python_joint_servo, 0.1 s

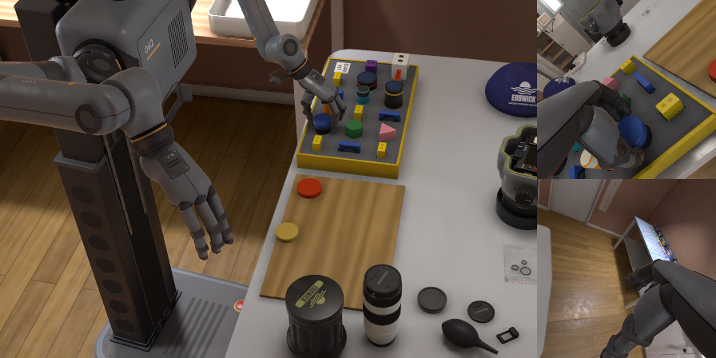R joints 63 138 -55 109 -73 65 -152, 420 -477 600, -1 0 -100, 87 -50 -1, 96, tips 17 -13 122, 29 106 123, 6 107 125, -18 107 121. L joints -27 84 -39 107 -40 -18 117, 325 398 90, 0 0 -100, -100 0 0, 54, tips 17 -12 123, 27 -82 124, 6 -82 124, -13 -40 67. Torso joints 759. Base. Camera 895 -1243 1517, -30 66 -69, 93 35 -7
right.servo_j([1.095, 2.408, -0.955, 1.904, -1.269, 1.130, -2.655])
right.gripper.move(0.096)
right.move_thumb(0.017, -0.013, 0.122)
right.move_index(0.029, 0.106, 0.123)
right.move_middle(0.006, 0.107, 0.125)
right.move_ring(-0.018, 0.107, 0.121)
left.servo_j([-0.470, 1.467, -0.685, 1.869, -0.690, -0.306, 2.045])
left.gripper.move(0.054)
left.move_thumb(0.017, -0.012, 0.123)
left.move_index(0.027, -0.082, 0.124)
left.move_middle(0.006, -0.082, 0.124)
left.move_ring(-0.013, -0.040, 0.067)
torso.move(0.759)
base.move(0.000, 0.000, 0.000)

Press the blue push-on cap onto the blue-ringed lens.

left.gripper.move(0.046)
left.move_thumb(0.017, -0.017, 0.123)
left.move_index(0.026, -0.077, 0.124)
left.move_middle(0.006, -0.077, 0.124)
